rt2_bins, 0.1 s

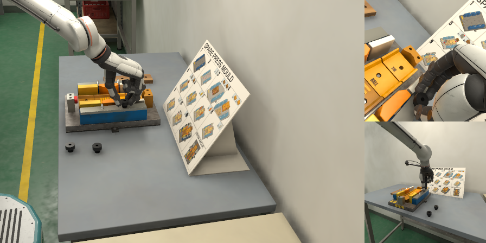R 665 -155 104, 2 1 -100, 95 32 2, 18, tips 19 47 176, 35 87 178, 9 86 178, -14 57 87, -30 57 78. Base. Camera 517 -1344 750, 25 82 -52, 97 -25 6

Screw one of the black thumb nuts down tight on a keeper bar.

0 128 128 127 128 128 110 249 128 128 128 128 128 128 128 128 128 128 128 127 128 128 127 128 128 128
